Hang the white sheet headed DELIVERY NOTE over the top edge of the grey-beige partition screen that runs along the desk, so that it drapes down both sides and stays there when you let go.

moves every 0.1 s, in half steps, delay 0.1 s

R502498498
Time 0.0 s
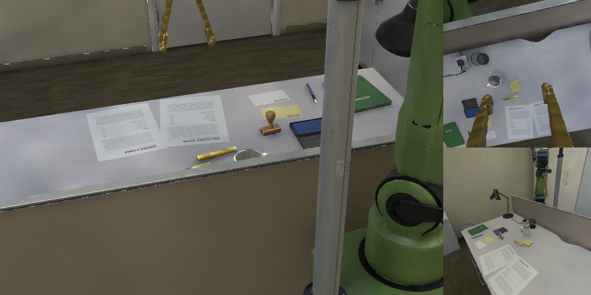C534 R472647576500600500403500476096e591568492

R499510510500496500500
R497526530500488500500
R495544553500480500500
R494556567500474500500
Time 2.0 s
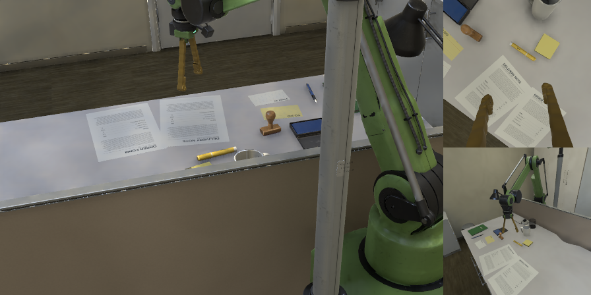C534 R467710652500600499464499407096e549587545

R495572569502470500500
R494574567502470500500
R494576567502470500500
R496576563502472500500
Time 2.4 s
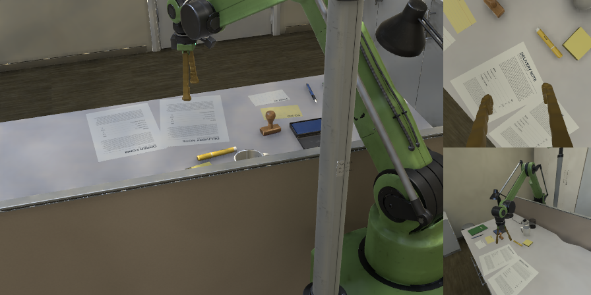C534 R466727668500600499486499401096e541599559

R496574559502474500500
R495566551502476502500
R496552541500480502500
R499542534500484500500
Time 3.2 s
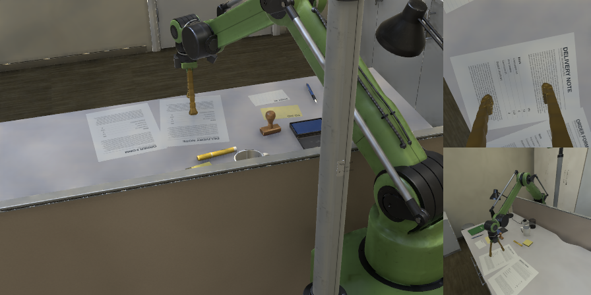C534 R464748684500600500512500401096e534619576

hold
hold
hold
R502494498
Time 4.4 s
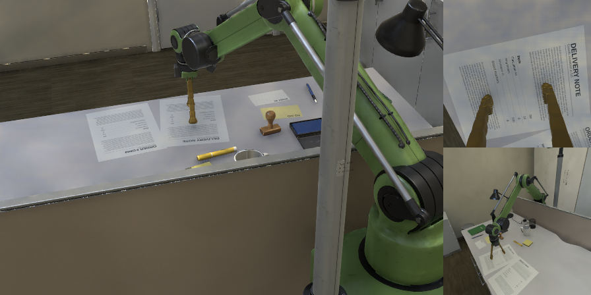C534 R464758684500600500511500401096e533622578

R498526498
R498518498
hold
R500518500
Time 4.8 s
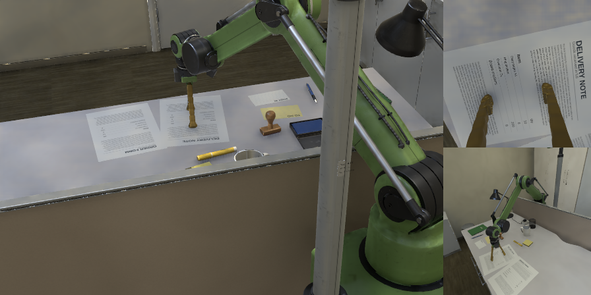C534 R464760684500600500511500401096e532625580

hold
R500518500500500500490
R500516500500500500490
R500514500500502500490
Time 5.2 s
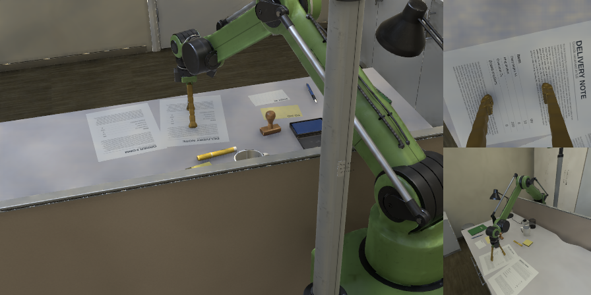C534 R464760684500600500511500401096e532625580

R500512500
R500512500500500500490
R500510500500500500490
R500508500500500500490
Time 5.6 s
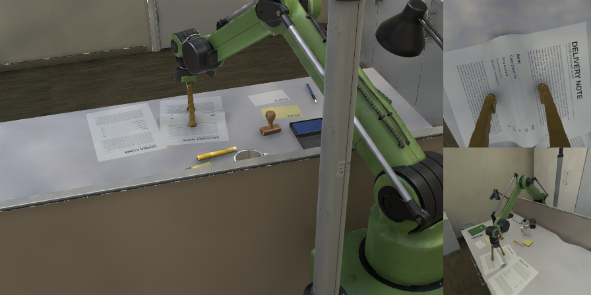C534 R464760684500600500510500401080e532625580

R500508500500500500490
R500506500500500500490
R500506500500500500490
R500504498500500500490
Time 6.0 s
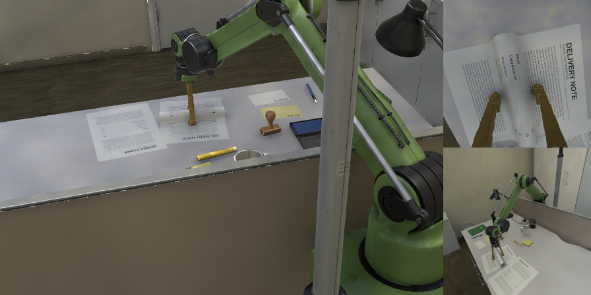C534 R464759684500600500510500401064e532624579

R500504498500500500490
R500506500500500500490
R500506500500500500490
R500506500500500500490
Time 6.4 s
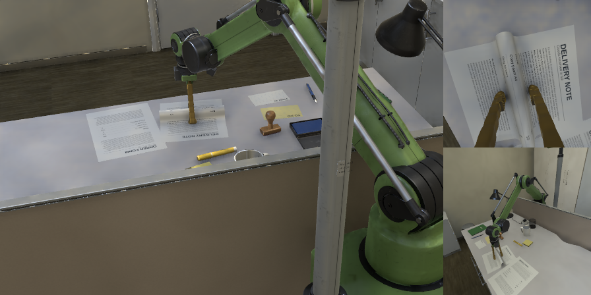C534 R464759684500600500510500401045e532624579

R500506498500500500490
R498506498500500500490
R498508500500500500490
R500508500500500500490
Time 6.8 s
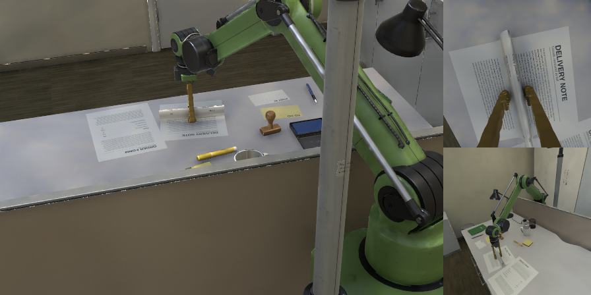C534 R464759684500600500511500401025e532624579

R500508500500500500490
R500508500500500500490
R500508500500500500493
R500508500500500500495
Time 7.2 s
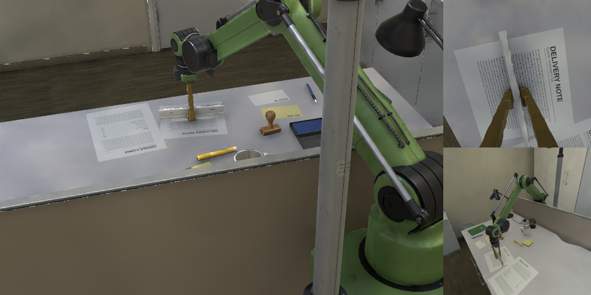C534 R464759684500600500511500401008e532624579

hold
hold
R500486498
R500464498
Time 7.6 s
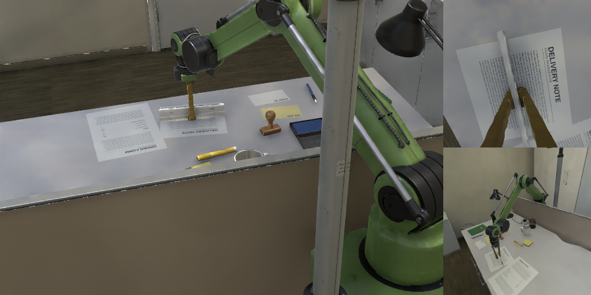C534 R464759684500600500511500401002e532624579

R500434498
R500414498
R502402498
R502394498
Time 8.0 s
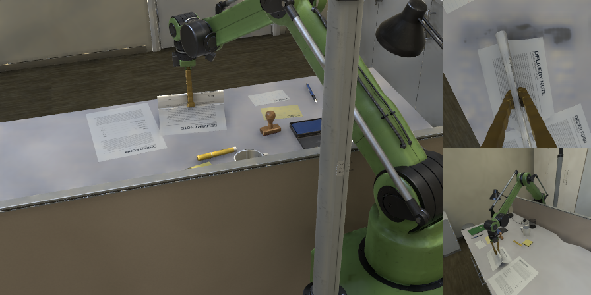C534 R464744684500600500511500401002e534618576

R503392492
R504394483
R507398471
R510402457
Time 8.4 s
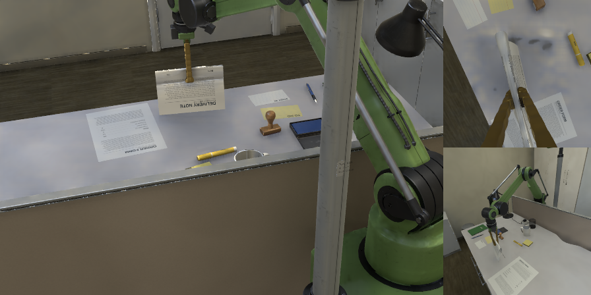C534 R464721681500600500511500401002e539608569

R514410442502498500500
R517418432502496500500
R520430422500496500500
R522440413498496500500
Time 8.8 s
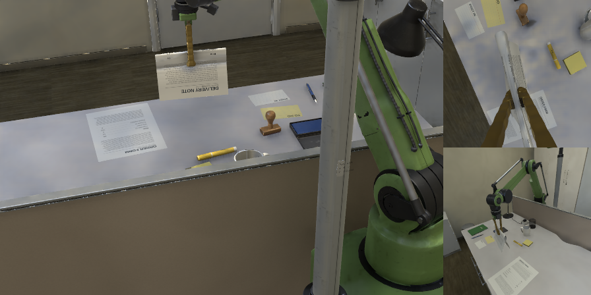C534 R468702669500600501513501401002e546595556

R523444411498496500500
R523446409500496498500
R523446407500496498500
R523446407498496500500
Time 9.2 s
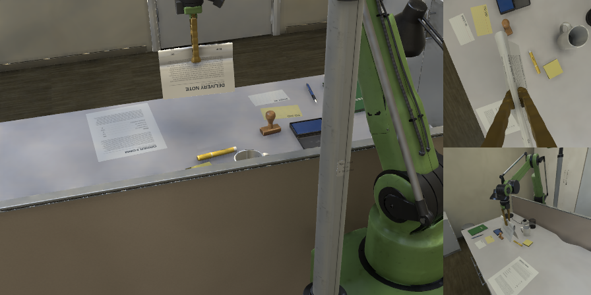C534 R472690649500600501516501401002e554583539

R525446409498496500500
R523446409500496500500
R523446407500496500500
R525448409498496498500
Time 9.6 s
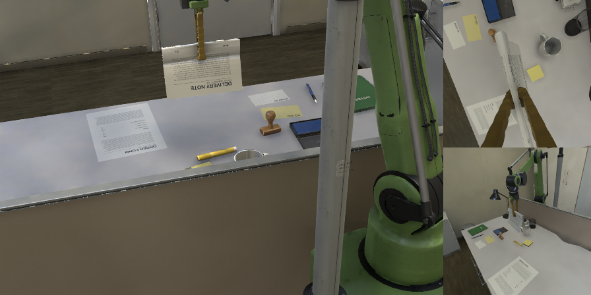C534 R478678629499600501519501402002e565574522

R523448409498496498500
R523446409498496500500
R525446407498496500500
R523450411
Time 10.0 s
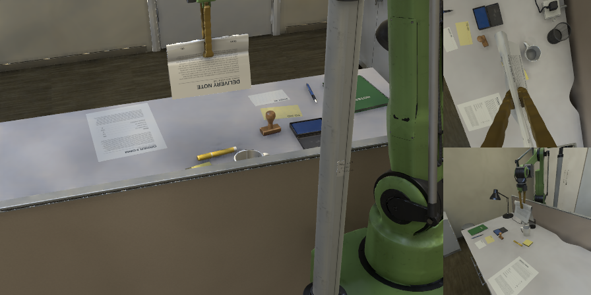C534 R483667609500600500522501402002e577569506

R520454420500496500500
R517458430
R514466442498498500500
R512476455
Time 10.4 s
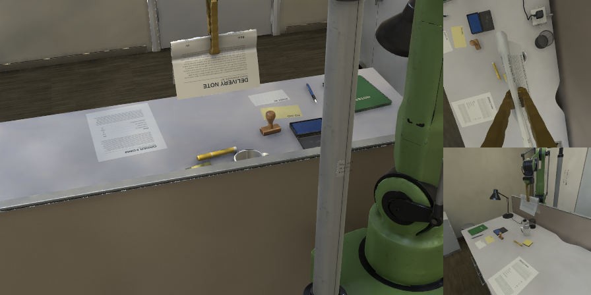C534 R487657593500600501524501403002e589568493

R505486473
R501494490
hold
hold
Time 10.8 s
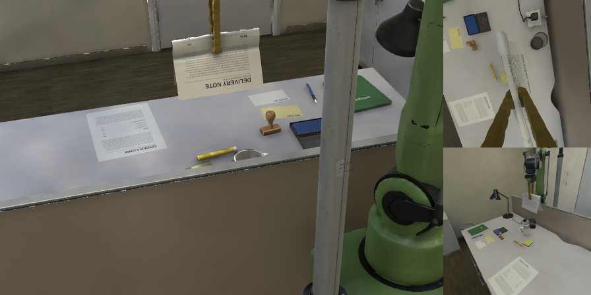C534 R488655589500600500524500403002e593568490

hold
hold
hold
R500500496
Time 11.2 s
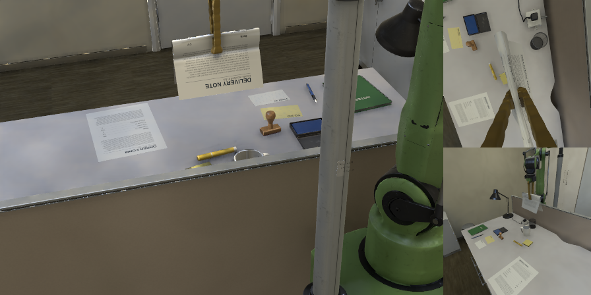C534 R488655589500600500524500403002e593568490

hold
hold
hold
hold
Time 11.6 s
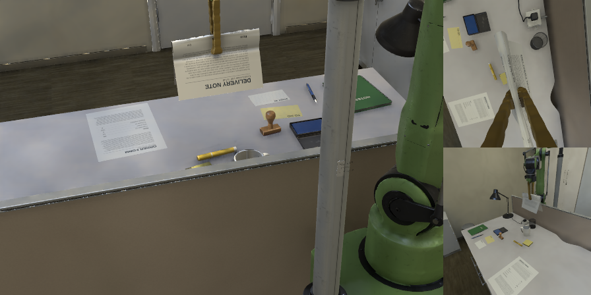C534 R488655589500600500524500403002e593568490

hold
hold
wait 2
R507498471
R514498442
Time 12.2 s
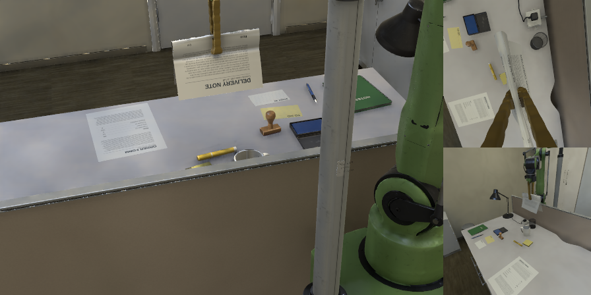C534 R488655588500600500524500403002e593568490

R522496417
R523498407
R524498399
R526496397
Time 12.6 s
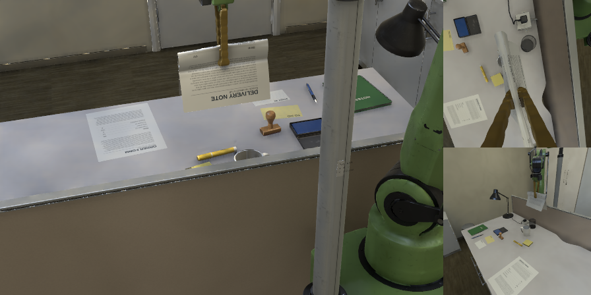C534 R493655570500600501524501403002e604569482

R526496397
R526496397
R524498399
R523498403
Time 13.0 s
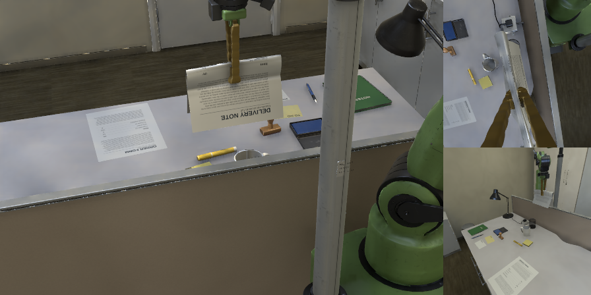C534 R499655548500600501524501403002e621573475

R521498411
R518500422
R514508436
R509516449
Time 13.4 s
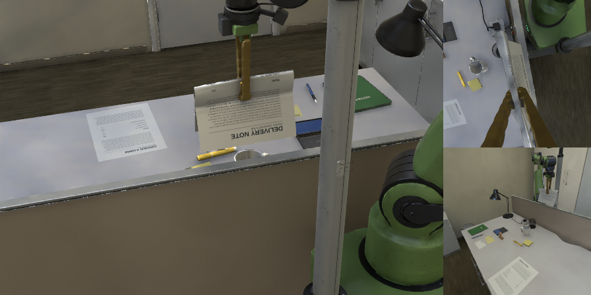C534 R504655531500600501524501403002e635578475

R506530463
R504542476
R503558488
R501568494
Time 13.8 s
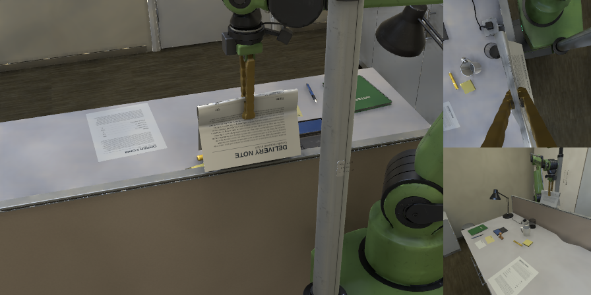C534 R505663524500600500524500403002e640579477

R500570496
R500564496
R502552496
R502538496
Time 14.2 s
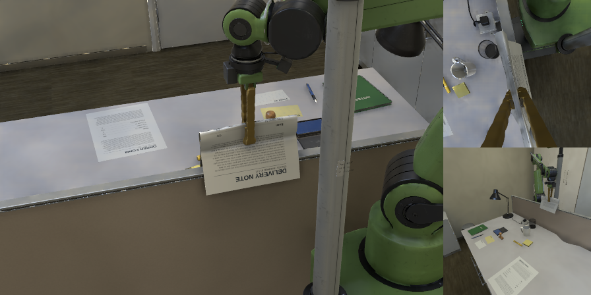C534 R505678524500600500524500403002e636578478

R500520496
hold
hold
hold
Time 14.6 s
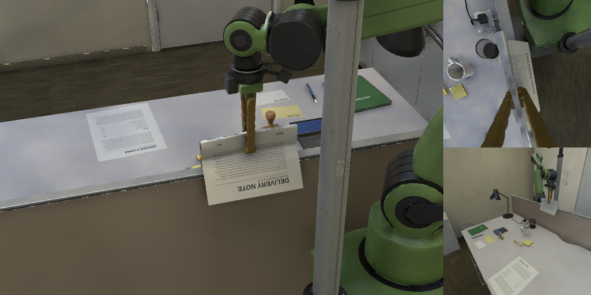C534 R505682524500600500524500403002e635577479

hold
hold
R500498496
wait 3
R499516494
R499530492
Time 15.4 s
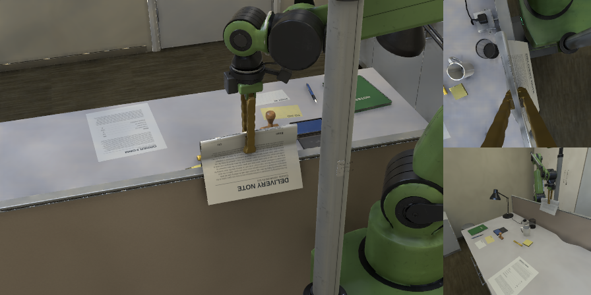C534 R505683524500600500524500403002e635577479

R499530494
R501520494500498500540
R502510496500498500540
R500502496500500500540
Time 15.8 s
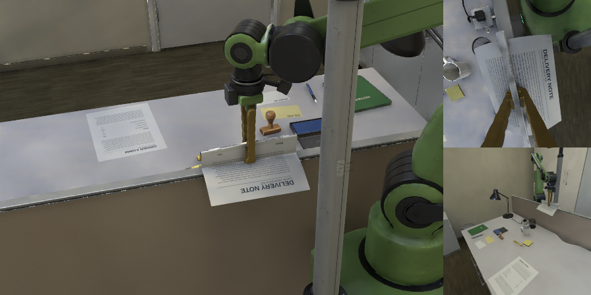C534 R505688523500600500525500403002e632576480

R500500496500500500539
hold
hold
hold
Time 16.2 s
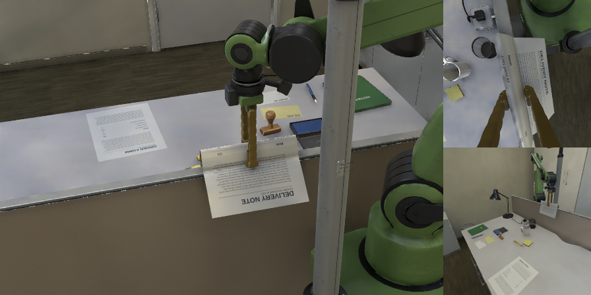C534 R505689523500600500525500403033e632576480

hold
R500500496
R500512496
R500524498
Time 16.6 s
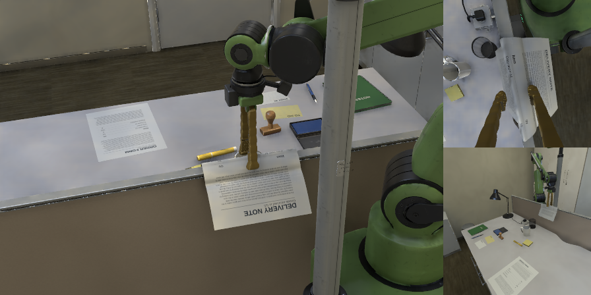C534 R505689523500600500525500403043e632576480

R500528498
R500526496500500500540
R500512496502500500540
R500496496502500500540
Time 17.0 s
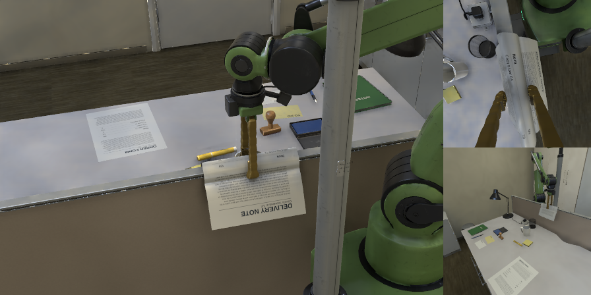C534 R505695523500600500525500403045e629575481

R502474496500500500540
R500454498500502500540
R500436498500502500532
R500424496
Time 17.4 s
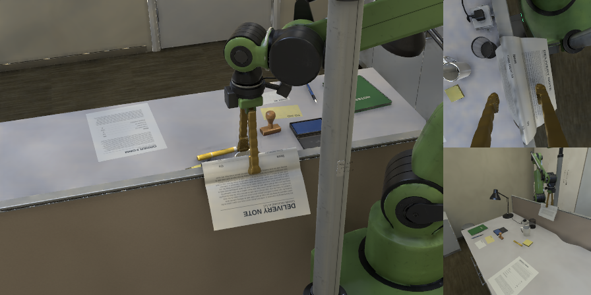C534 R505688523500600500524500403077e631576480

R500414496
R500412496
R500418496
R500428496
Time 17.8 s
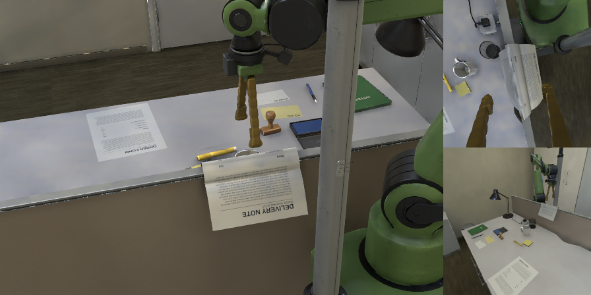C534 R505670523500600500524500403096e638579478

R500440496
R500452496
R500472496
hold
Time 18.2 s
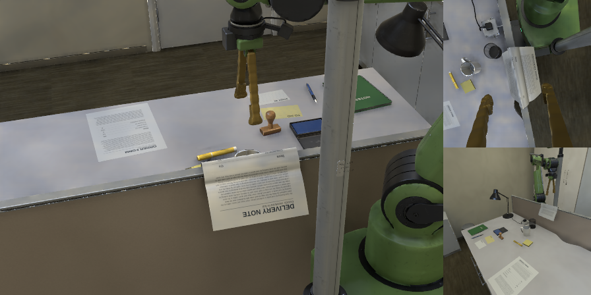C534 R505658523500600500524500403096e641580478

hold
hold
hold
hold
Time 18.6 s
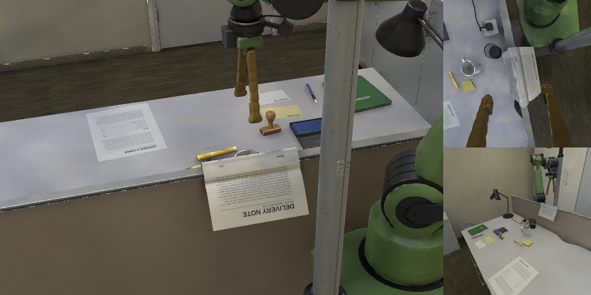C534 R505657523500600500524500403096e641580478

hold
hold
hold
hold
